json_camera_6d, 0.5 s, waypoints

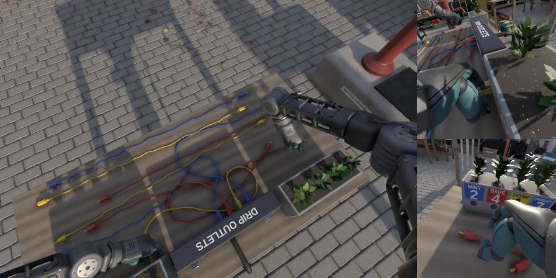R 343 4 809, 37 24 90, 32 87 -37, 15, tips 17 26 106, 17 68 108, 6 44 74, -10 40 66. L -184 389 664, 18 66 73, -84 49 -24, 0, tips 13 -37 104, 18 -59 109, 6 -45 63, -10 -43 56. Base. Camera 793, 0 -40 -92
{"right": {"position": [0.343, 0.004, 0.809], "rotation": [0.872, -0.424, -0.246, 0.320, 0.872, -0.370], "gripper": 0.015, "thumb": [0.017, 0.026, 0.106], "index": [0.017, 0.068, 0.108], "middle": [0.006, 0.044, 0.074], "ring": [-0.010, 0.040, 0.066]}, "left": {"position": [-0.184, 0.389, 0.664], "rotation": [0.516, 0.566, -0.643, -0.836, 0.495, -0.236], "gripper": 0.000, "thumb": [0.013, -0.037, 0.104], "index": [0.018, -0.059, 0.109], "middle": [0.006, -0.045, 0.063], "ring": [-0.010, -0.043, 0.056]}, "base": [0.000, 0.000, 0.000]}

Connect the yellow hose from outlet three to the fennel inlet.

{"right": {"position": [0.342, 0.004, 0.810], "rotation": [0.872, -0.424, -0.245, 0.320, 0.872, -0.370], "gripper": 0.014, "thumb": [0.017, 0.026, 0.107], "index": [0.017, 0.068, 0.108], "middle": [0.006, 0.044, 0.073], "ring": [-0.010, 0.040, 0.065]}, "left": {"position": [-0.177, 0.409, 0.657], "rotation": [0.519, 0.549, -0.655, -0.833, 0.495, -0.246], "gripper": 0.000, "thumb": [0.021, -0.060, 0.088], "index": [0.024, -0.033, 0.088], "middle": [0.006, -0.045, 0.063], "ring": [-0.010, -0.043, 0.056]}, "base": [0.000, 0.000, 0.000]}
